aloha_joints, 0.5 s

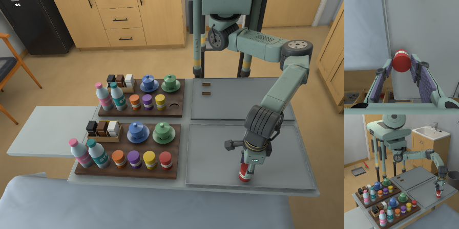R joints -50 101 87 78 80 95 60, 811 111 83, 0 0 -100, -100 -4 0, 44. Torso joints 603. Base. Camera 1206 -3 804, -63 -19 -76, -18 98 -10
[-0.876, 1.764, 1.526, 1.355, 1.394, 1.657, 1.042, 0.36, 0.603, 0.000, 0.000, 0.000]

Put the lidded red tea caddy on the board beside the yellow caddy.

[-0.873, 1.783, 1.512, 1.342, 1.380, 1.676, 1.048, 0.23, 0.603, 0.000, 0.000, 0.000]
